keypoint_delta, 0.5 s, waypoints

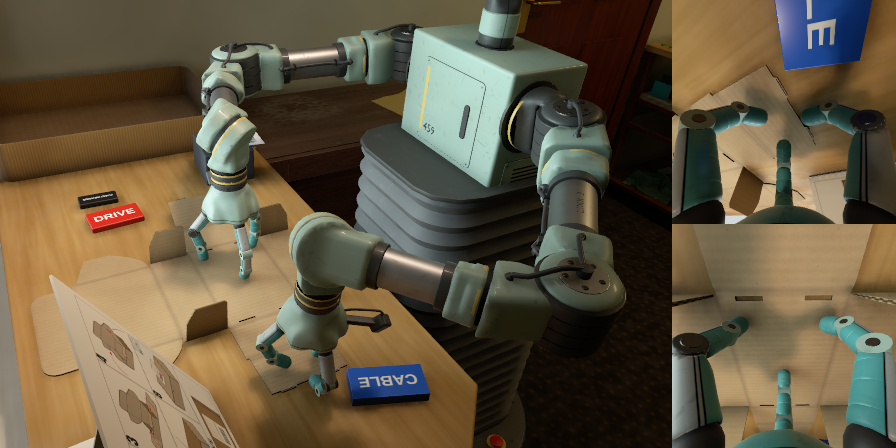R -146 625 823, 1 100 0, 100 -1 -2, 89, tips 0 -53 147, 46 26 146, -45 26 147. L -4 630 571, -7 99 12, 48 14 -86, 41, tips 0 29 133, 24 -14 133, -24 -14 133. Base. Camera 1482, 4 55 83, 100 -6 0

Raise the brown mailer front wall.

R502515500492499501501501501t500500500i497500502m494503502 L494510511502501495498500503t500500500i500499500m500500500 B500500500
